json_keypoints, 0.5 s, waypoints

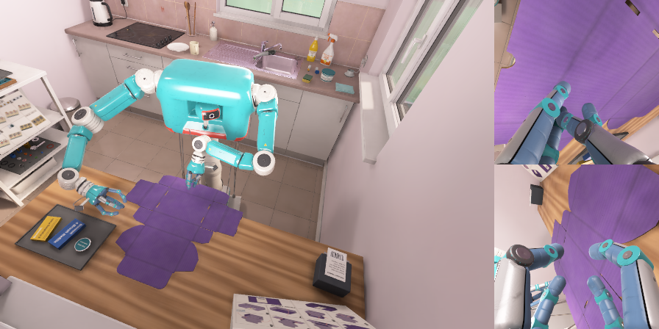R 540 -251 975, 17 90 -41, -58 -24 -78, 39, tips 0 -27 123, 26 0 123, 0 26 123, -26 0 123. L 344 -12 926, 44 -16 -89, 44 90 6, 0, tips 0 -19 114, 18 0 131, 0 -24 131, -18 0 131. Base. Camera 1042 236 1840, -69 0 -72, -10 99 10
{"right": {"points": [519.8, -359.2, 1024.0, 557.8, -244.4, 998.5, 523.0, -258.6, 952.4], "thumb": [0.0, -26.6, 123.5], "index": [26.2, 0.0, 123.2], "middle": [0.0, 26.2, 123.2], "ring": [-26.2, 0.0, 123.2]}, "left": {"points": [291.0, 6.9, 1031.8, 348.0, -2.8, 926.1, 339.3, -20.7, 925.0], "thumb": [0.0, -19.1, 113.8], "index": [18.2, 0.0, 130.8], "middle": [0.0, -24.4, 131.4], "ring": [-18.0, 0.0, 130.8]}, "base": [0.0, 0.0, 0.000]}

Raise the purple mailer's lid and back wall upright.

{"right": {"points": [503.1, -363.4, 1006.4, 546.4, -250.0, 982.7, 516.3, -264.5, 933.3], "thumb": [0.0, -26.8, 123.5], "index": [26.5, 0.0, 123.3], "middle": [0.0, 26.5, 123.3], "ring": [-26.5, 0.0, 123.3]}, "left": {"points": [246.9, 50.2, 1008.4, 315.8, 9.9, 918.3, 299.8, -0.9, 913.1], "thumb": [0.0, -22.2, 111.1], "index": [18.1, 0.0, 130.8], "middle": [0.0, -18.4, 129.8], "ring": [-17.9, 0.0, 130.8]}, "base": [-0.2, 0.0, 0.000]}
